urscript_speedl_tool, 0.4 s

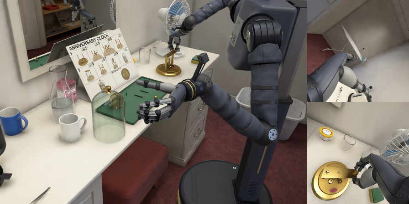R 161 625 1733, 0 100 0, -58 0 82, 24, tips 15 28 124, 24 67 125, 6 67 125, -10 40 66, -21 39 60. L -12 372 671, -99 -12 -11, -10 -10 99, 96, tips 15 12 123, 21 -106 124, 4 -106 125, -13 -107 122, -28 -104 102. Camera 762, 3 51 86, 100 -5 0

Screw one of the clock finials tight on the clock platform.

speedl(in_tool([0.000, -0.001, 0.000, 0.00, 0.00, -0.01]), a=5) # right
rq_move(213) # right
set_thumb([0.000, 0.012, 0.000]) # right
set_index([-0.002, -0.010, 0.000]) # right
set_middle([0.001, -0.009, 0.000]) # right
set_ring([0.000, 0.000, 0.000]) # right
set_little([0.000, 0.000, 0.000]) # right
speedl(in_tool([0.000, 0.000, 0.000, 0.00, 0.00, 0.00]), a=5) # left
rq_move(0) # left
set_thumb([0.000, 0.000, 0.000]) # left
set_index([0.000, 0.000, 0.000]) # left
set_middle([0.000, 0.000, 0.000]) # left
set_ring([0.000, 0.000, 0.000]) # left
set_little([0.000, 0.000, 0.000]) # left
